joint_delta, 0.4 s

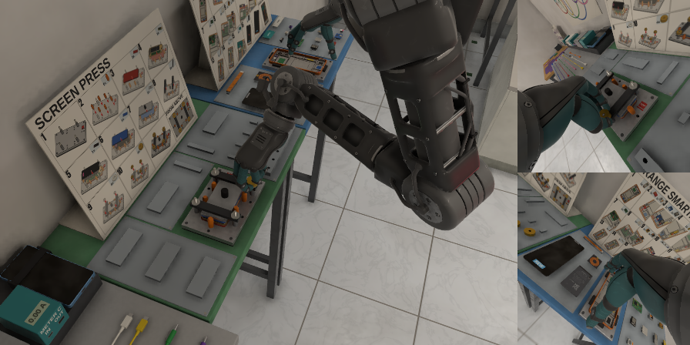R joints -67 -6 23 137 40 -39 -33, 158 -341 91, 0 0 -100, 100 0 0, 96, tips 15 -12 123, 21 106 124, 4 106 125, -13 107 122. L joints -31 8 -41 118 -50 -96 98, 223 124 57, -1 -1 -100, -50 -86 1, 15, tips 17 -33 124, 24 -61 125, 6 -64 125, -10 -41 57. Torso joints 564. Base. Camera 83 781 801, 13 -67 -73, -98 -21 2

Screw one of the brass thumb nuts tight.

R501500499499499500500500t500500500i500500500r500500500 L524737435584619714290485t503459478i497521491m499520490r500499499 B500500500
